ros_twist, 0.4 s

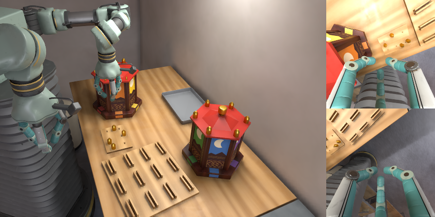R 480 -298 280, 0 0 -100, -40 -92 0, 17, tips 0 -17 146, 14 8 147, -14 9 146. L 451 86 169, -1 0 -100, 67 -74 -1, 28, tips 0 22 146, 19 -11 147, -19 -11 147. Base. Camera 849 -642 713, -20 78 -60, 96 28 4

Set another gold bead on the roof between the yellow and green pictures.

right_twist: {linear: {x: 0.000, y: 0.000, z: 0.000}, angular: {x: 0.00, y: 0.00, z: 0.00}}
right_gripper: {position: 0.017}
right_thumb: {thumb_x: 0.000, thumb_y: 0.000, thumb_z: 0.000}
right_index: {index_x: 0.000, index_y: 0.000, index_z: 0.000}
right_middle: {middle_x: 0.000, middle_y: 0.000, middle_z: 0.000}
left_twist: {linear: {x: 0.018, y: -0.030, z: -0.159}, angular: {x: 0.00, y: 0.00, z: 0.00}}
left_gripper: {position: 0.027}
left_thumb: {thumb_x: 0.000, thumb_y: 0.000, thumb_z: 0.000}
left_index: {index_x: 0.000, index_y: 0.000, index_z: 0.000}
left_middle: {middle_x: 0.000, middle_y: 0.000, middle_z: 0.000}
cmd_vel: {linear: {x: 0.000, y: 0.000}, angular: {z: 0.000}}
